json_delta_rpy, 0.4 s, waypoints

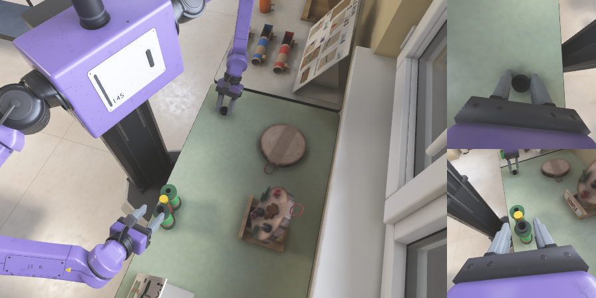R 336 -193 190, -25 78 -57, 95 31 0, 48. L 155 300 22, 13 -53 -84, -97 -24 0, 40. Base. Camera 681 -236 1041, -35 34 -87, 73 68 -2

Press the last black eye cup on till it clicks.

{"left": {"position": {"x": 0.1, "y": 0.1, "z": 4.3}, "grip": 0.00}, "base": {"forward": 0.2, "left": 0.0, "turn_left": 0.0}}
